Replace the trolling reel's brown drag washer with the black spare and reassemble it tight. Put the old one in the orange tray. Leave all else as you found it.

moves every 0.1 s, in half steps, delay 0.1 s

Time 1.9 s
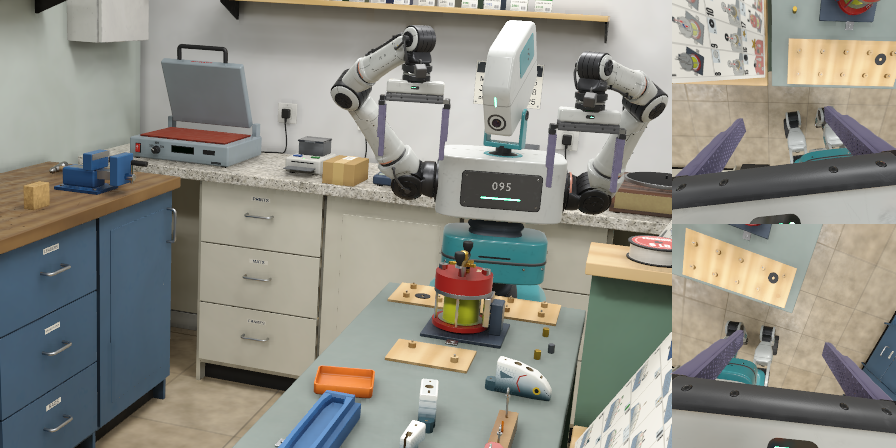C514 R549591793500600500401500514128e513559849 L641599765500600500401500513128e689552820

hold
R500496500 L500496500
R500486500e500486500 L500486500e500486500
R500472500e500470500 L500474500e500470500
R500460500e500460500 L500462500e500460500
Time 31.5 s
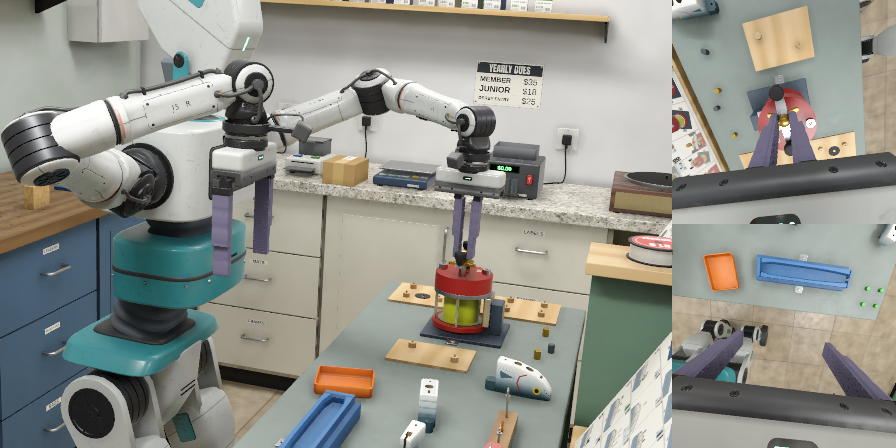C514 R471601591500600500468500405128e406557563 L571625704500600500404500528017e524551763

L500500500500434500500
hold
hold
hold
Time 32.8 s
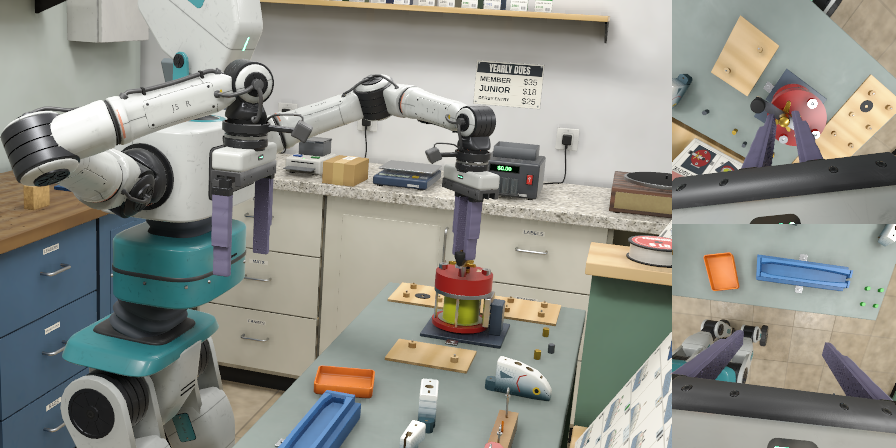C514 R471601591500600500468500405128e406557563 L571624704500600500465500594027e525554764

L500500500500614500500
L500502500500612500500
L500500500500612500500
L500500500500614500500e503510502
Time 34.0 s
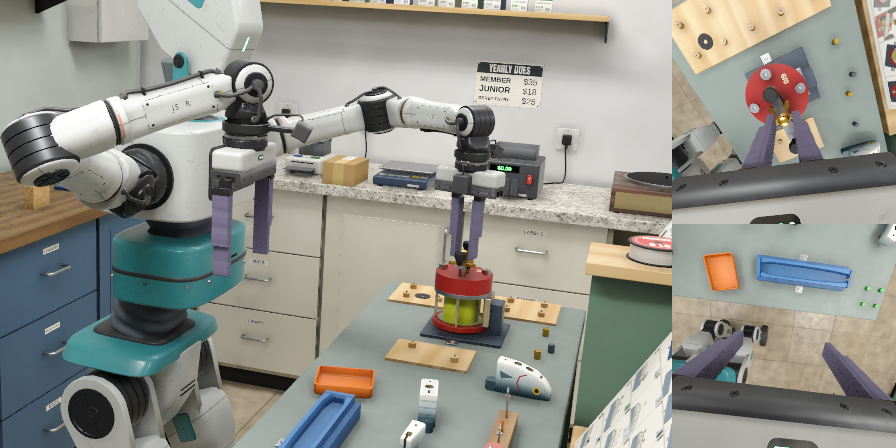C514 R471601591500600500468500405128e406557563 L571624704500600500578499437027e528562766

L500500500500614500500e502502497
L500500500502612501500
L500498500501612498500
L500500500500606500481
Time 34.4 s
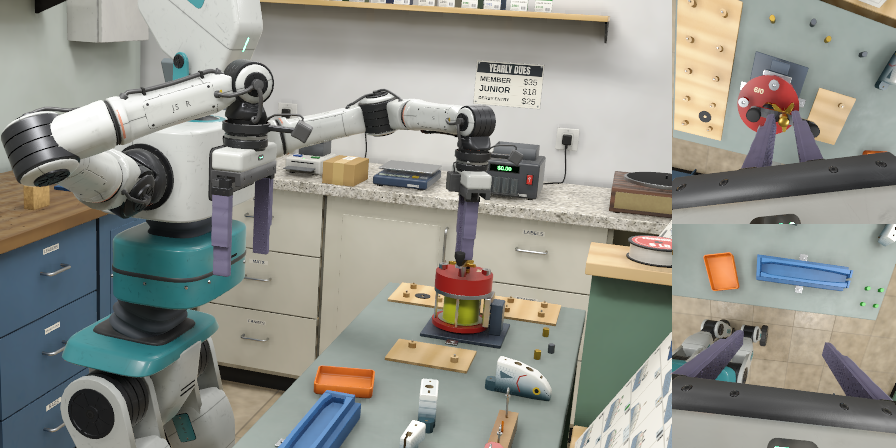C514 R471601591500600500468500405128e406557563 L571624704500600500502500400027e528563765

L500500500500566500500
L498502499500522500500
hold
hold
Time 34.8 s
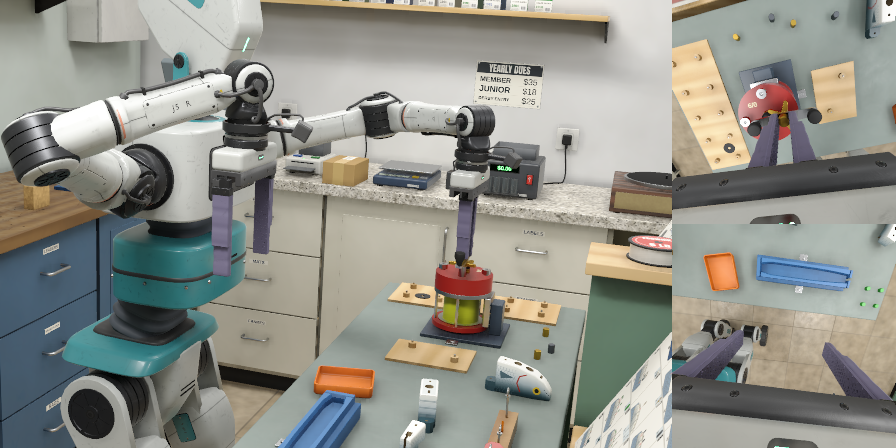C514 R471601591500600500468500405128e406557563 L571624704500600500462500407017e528565766

hold
L500500500500452500500
L500500500500404500500
L500500500500388500500e498490499
L500500500500386500500
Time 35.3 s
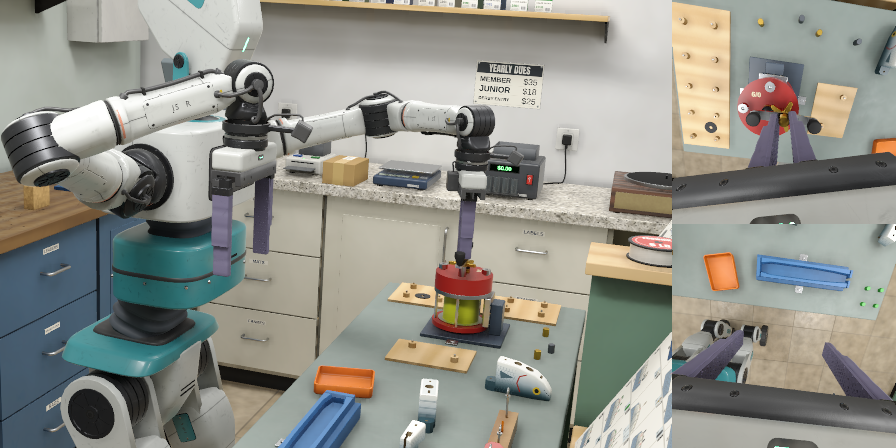C514 R471601591500600500468500405128e406557563 L571624704500600500508500400017e528564766

L498500499500386500500
L498500499500388500500e497488498
L498500499500388500500
L500500500500386500500
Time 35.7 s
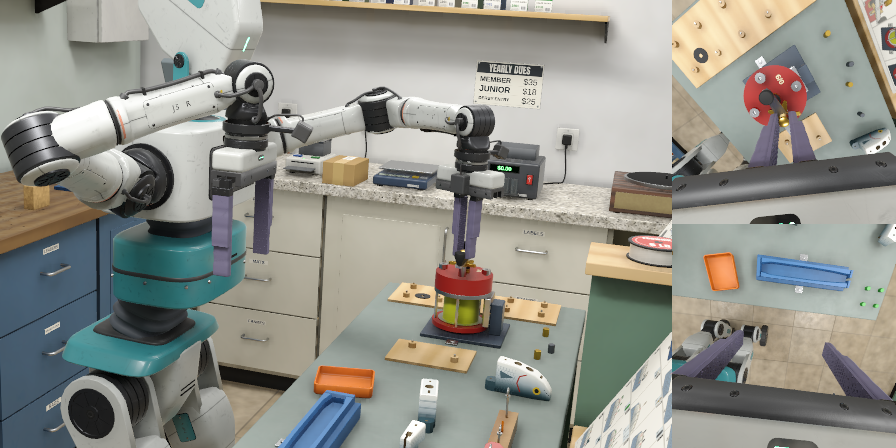C514 R471601591500600500468500405128e406557563 L571624704500600500582500442017e528562766

L500500500500386500500
L501500498500386500500e495484497
L501500498500388500500
L501500498500388500500
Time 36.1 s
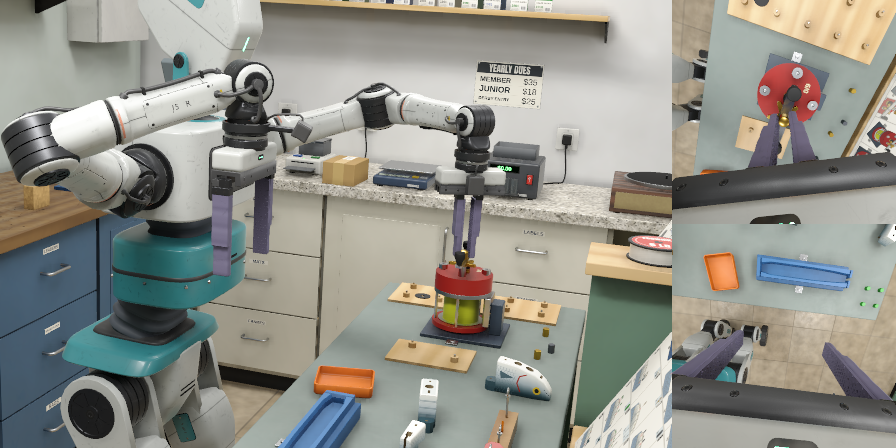C514 R471601591500600500468500405128e406557563 L571624704500600500597500525017e527559765

L501500498498386499500
L501500498498386499500
L501500498498386499500
L501500498500386500500e495486497
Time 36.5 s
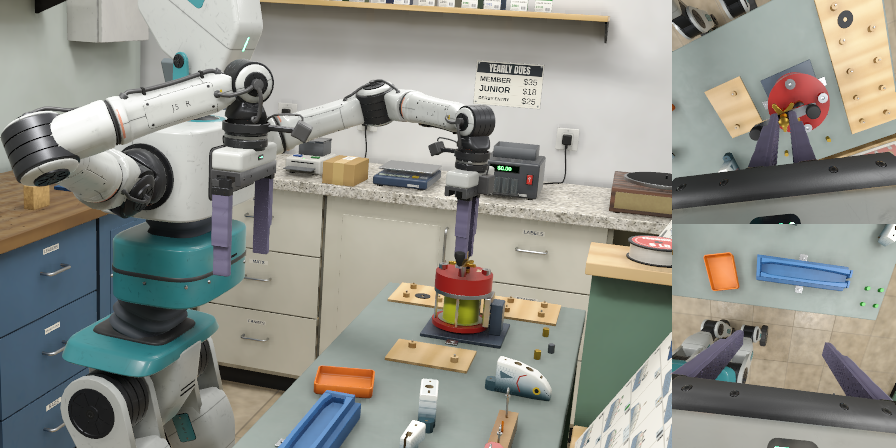C514 R471601591500600500468500405128e406557563 L571624704500600500543500590017e526557765

L501500498500388500500
L500500500500388500500
L500500500500386500500e493482496
L500500500500386500500
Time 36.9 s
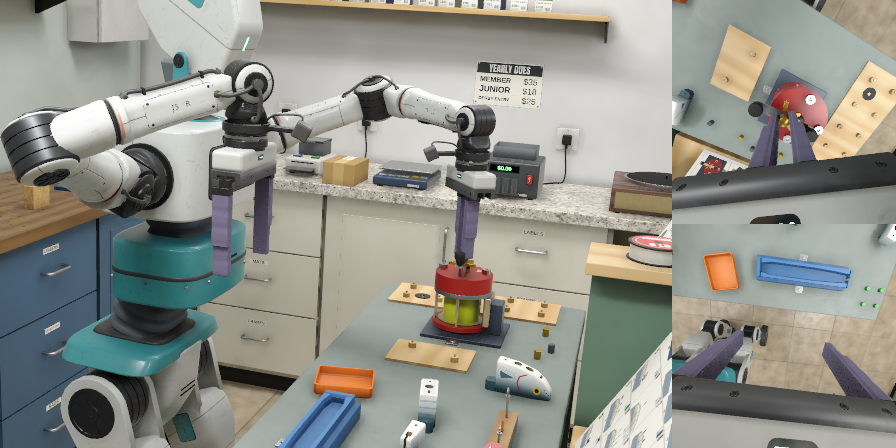C514 R471601591500600500468500405128e406557563 L571624704500600500459500591017e526555764

L500500500500388500500
L500500500500388500500
L500500500500386500500
L500500500500394500510
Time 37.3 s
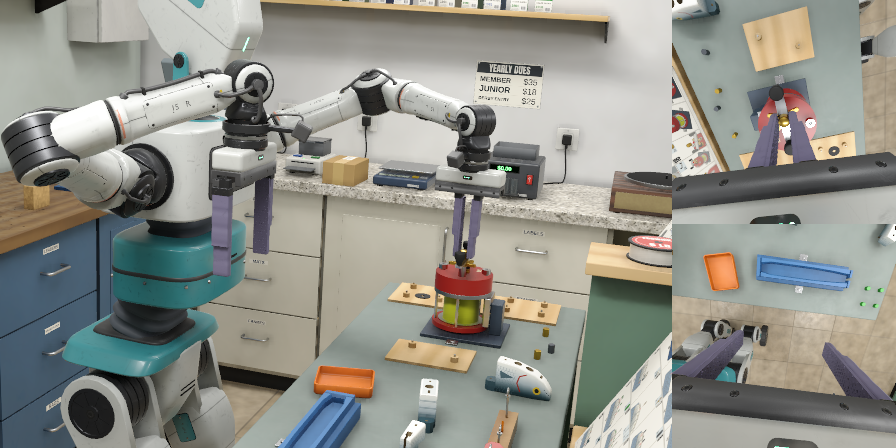C514 R471601591500600500468500405128e406557563 L571624704500600500404500528017e524551763

L500500500500434500500e494486494
hold
hold
hold
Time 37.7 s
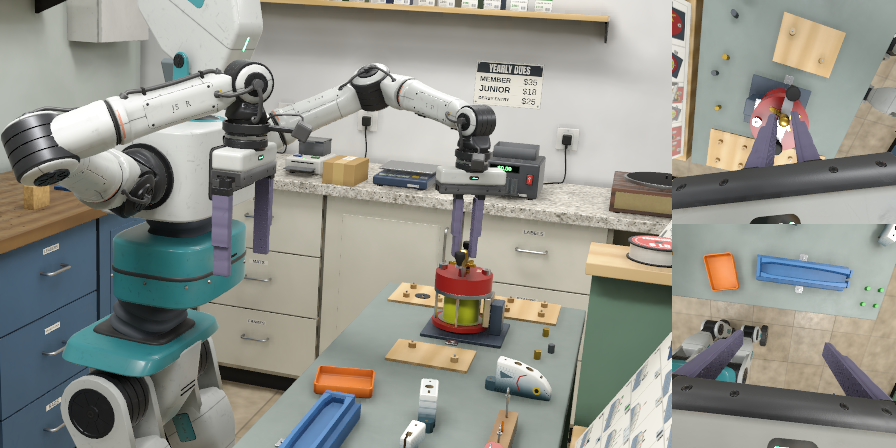C514 R471601591500600500468500405128e406557563 L571624704500600500401500488027e523549762

hold
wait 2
L500500500500548500500
L500502500500596500500
L500502500500612500500
